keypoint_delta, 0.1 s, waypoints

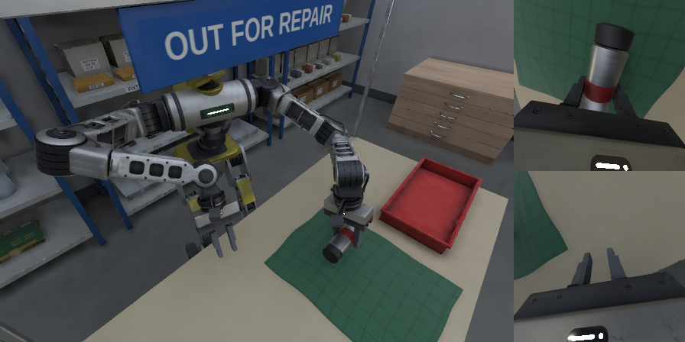R -79 576 375, 23 88 -41, -87 0 -49, 28. L 246 586 416, 16 98 -16, -69 22 69, 48. Base. Camera 668, 0 64 77, 100 0 0

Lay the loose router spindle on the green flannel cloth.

R500501501500499499500499500 L491520474505497495491503509 B500500500
